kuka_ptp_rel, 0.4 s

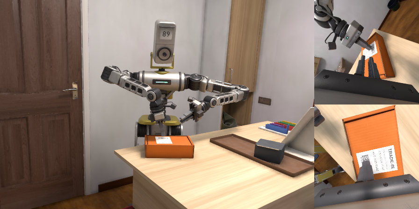R joints 103 17 -112 84 -67 60 146, 477 1 90, -1 26 -97, 100 6 0, 0. L joints 62 72 -77 130 -103 18 104, 417 105 152, 48 -78 -39, -44 17 -88, 11. Torso joints 419. Base. Camera 1758 -73 507, -98 3 -20, 2 100 4

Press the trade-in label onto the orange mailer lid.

R: PTP_REL {A1 -0.71, A2 -0.43, A3 -2.04, A4 0.65, A5 -0.45, A6 -2.59, A7 0.38}
L: PTP_REL {A1 -0.12, A2 -0.07, A3 -0.11, A4 -0.16, A5 0.02, A6 -0.15, A7 -0.19}
SET_torso({t1 1.1})
